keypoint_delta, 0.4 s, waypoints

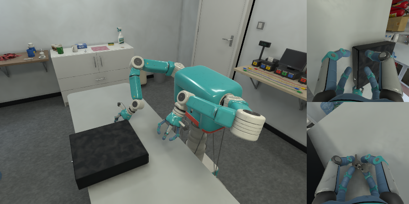R -244 800 1024, -70 71 2, 63 62 47, 26, tips 0 -19 123, 18 0 121, 0 20 121, -19 0 122. L 69 612 678, -44 87 -24, -22 -36 -91, 50, tips 0 32 123, 32 0 123, 0 -31 123, -31 0 123. Base. Camera 824, 1 52 85, 100 -2 0

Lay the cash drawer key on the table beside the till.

R499426530511517494545528492t500493501i507500502m500509501r493500501 L500500500499498496501501504t500500500i500500500m500500500r500500501
